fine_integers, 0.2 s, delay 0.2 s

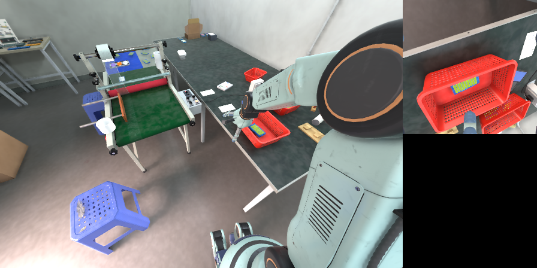R 516 -49 217, 42 -4 -91, 85 -34 41, 142, tips 0 -82 147, 71 41 147, -71 41 147. Base. Head -7 50. Camera 50 199 734, 64 -8 -77, -13 -99 0
51565,-4940,21702,23174,16130,4806,14210,0,-8239,14657,7088,4123,14678,-7142,4143,14657,0,0,0,-1305,8734

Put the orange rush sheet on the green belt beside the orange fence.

51598,-4888,21686,23171,16130,4789,14210,0,-8292,14654,7058,4098,14664,-7131,4129,14665,-5611,-3508,-161,-1300,8734
